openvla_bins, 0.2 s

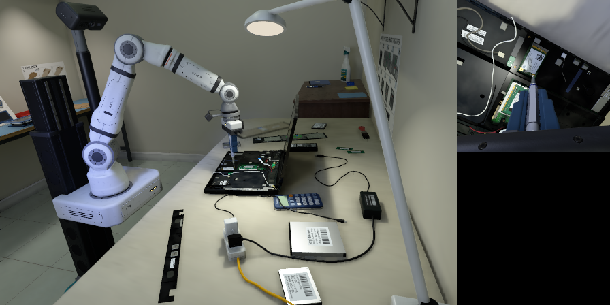R 20 -15 1208, 9 93 35, -34 -30 89, 11. Base. Camera 505, -9 -93 -35

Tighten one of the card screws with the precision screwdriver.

128 128 128 128 128 128 1 128 128 128
